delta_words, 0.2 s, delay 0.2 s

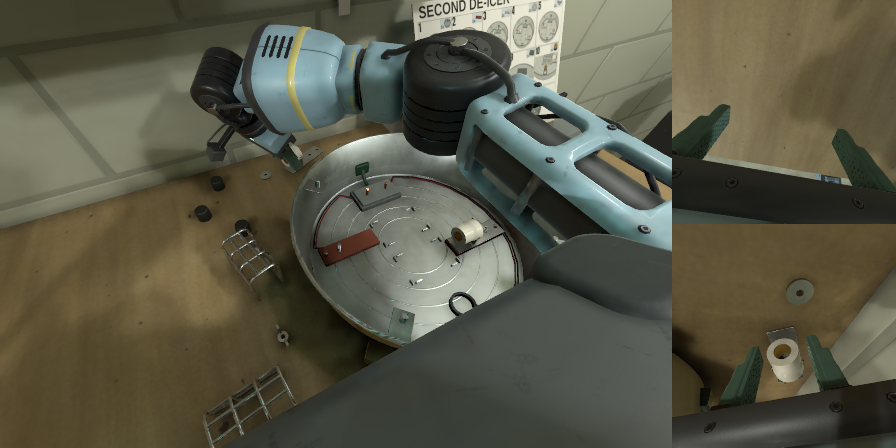R -107 375 475, 27 90 34, -77 -1 63, 48. L -465 262 -59, 1 100 0, 90 -1 43, 110. Base. Head -26 52. Camera 411, 0 78 62, 100 0 0

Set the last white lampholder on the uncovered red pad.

R down 5 tipaway 0 L right 0 B500500500 E500500
